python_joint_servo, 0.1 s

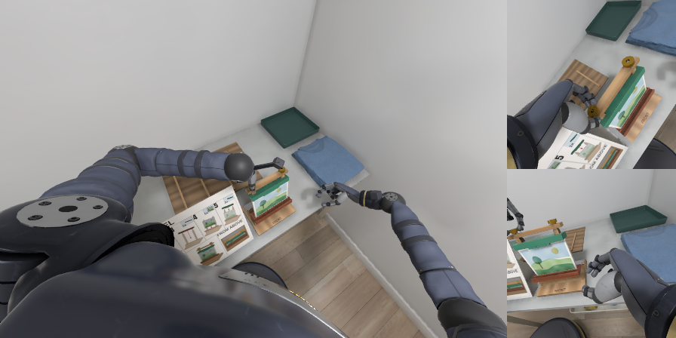R joints 28 33 -40 69 104 -60 -24, 499 -124 944, -44 62 -65, 82 58 0, 25, tips 16 27 124, 23 68 126, 7 67 125, -10 40 66, -22 39 60. L joints 45 46 -72 131 30 -98 105, 404 148 1040, -11 -19 -98, -87 -46 19, 24, tips 15 -27 124, 24 -66 125, 7 -67 126, -10 -40 66, -21 -39 59. Torso joints 885. Base. Head 22 55. Camera 117 27 1586, 53 22 -82, 38 -93 0
right.servo_j([0.484, 0.572, -0.690, 1.200, 1.819, -1.050, -0.418])
right.gripper.move(0.025)
right.move_thumb(0.016, 0.027, 0.124)
right.move_index(0.023, 0.068, 0.126)
right.move_middle(0.007, 0.067, 0.125)
right.move_ring(-0.010, 0.040, 0.066)
right.move_little(-0.022, 0.039, 0.060)
left.servo_j([0.793, 0.803, -1.254, 2.290, 0.527, -1.716, 1.831])
left.gripper.move(0.024)
left.move_thumb(0.015, -0.027, 0.124)
left.move_index(0.024, -0.066, 0.125)
left.move_middle(0.007, -0.067, 0.126)
left.move_ring(-0.010, -0.040, 0.066)
left.move_little(-0.021, -0.039, 0.059)
torso.move(0.885)
base.move(0.000, 0.000, 0.000)
head.move(0.385, 0.959)

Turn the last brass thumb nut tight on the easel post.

right.servo_j([0.483, 0.573, -0.690, 1.203, 1.818, -1.049, -0.416])
right.move_little(-0.021, 0.039, 0.060)
left.servo_j([0.785, 0.694, -1.215, 2.230, 0.567, -1.926, 1.998])
left.gripper.move(0.021)
left.move_thumb(0.015, -0.029, 0.123)
left.move_index(0.023, -0.066, 0.124)
left.move_middle(0.007, -0.066, 0.125)
left.move_little(-0.021, -0.039, 0.060)
head.move(0.382, 0.960)
